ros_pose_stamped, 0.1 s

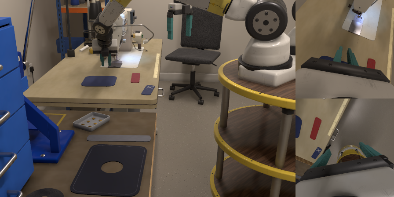R 593 -1 954, 0 0 -100, 0 -100 0, 110. L 836 247 818, 49 -35 -80, -59 -81 0, 20. Camera -452 1124 1224, 70 -62 -36, -66 -75 0
right_pose: {position: {x: 0.5930, y: -0.0005, z: 0.9543}, orientation: {x: 1.000, y: 0.000, z: -0.001, w: 0.001}}
right_gripper: {position: 0.1100}
left_pose: {position: {x: 0.8358, y: 0.2473, z: 0.8177}, orientation: {x: 0.902, y: -0.292, z: 0.304, w: 0.097}}
left_gripper: {position: 0.0199}

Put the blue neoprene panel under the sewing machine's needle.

right_pose: {position: {x: 0.5930, y: -0.0005, z: 0.9543}, orientation: {x: 1.000, y: 0.000, z: 0.000, w: 0.000}}
left_pose: {position: {x: 0.8058, y: 0.2861, z: 0.8153}, orientation: {x: 0.909, y: -0.287, z: 0.287, w: 0.093}}
